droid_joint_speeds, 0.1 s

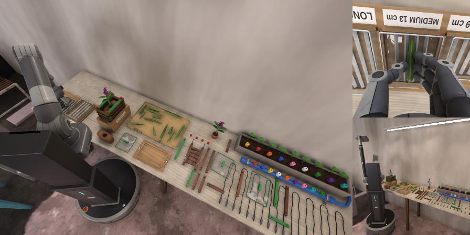R joints -19 53 13 95 -29 39 -27, 564 278 43, 0 0 -100, 51 86 0, 11, tips 0 -19 176, 30 14 178, 0 15 178, -30 16 178. Torso joints 836. Base. Camera -421 -517 1139, 57 -11 -81, -10 -99 6

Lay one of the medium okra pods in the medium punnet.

[0.01, 0.00, 0.00, 0.01, 0.00, -0.01, 0.00, 1.00, 0.000, -0.022, 0.000, 0.000, 0.000, 0.000, 0.000, 0.000, 0.000, 0.000, 0.000, 0.000, 0.000, 0.000, 0.000, 0.00]
